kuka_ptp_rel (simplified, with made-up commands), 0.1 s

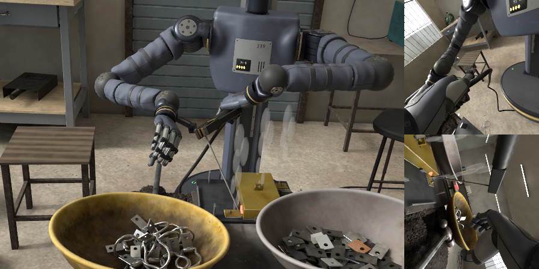R joints 37 50 -52 119 -5 -51 29, 611 -205 724, 72 -27 -64, 65 59 48, 55, tips 15 12 124, 21 82 125, 4 82 125, -12 82 121, -28 85 109. L joints 92 25 -91 92 130 -69 -55, 427 -22 767, -15 -1 -99, 46 89 -8, 0, tips 62 -97 79, 22 -42 61, 5 -44 80, -11 -34 70, -29 -46 76. Torso joints 442. Base. Camera 1660 26 1296, -90 -10 -42, -14 99 6

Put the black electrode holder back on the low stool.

R: PTP_REL {A1 0.03, A2 -0.06, A3 -0.03, A4 -0.10, A5 0.03, A6 0.03, A7 -0.04}
L: PTP_REL {A1 -0.15, A2 0.31, A3 -0.02, A4 0.20, A5 -0.06, A6 -0.01, A7 -0.15}
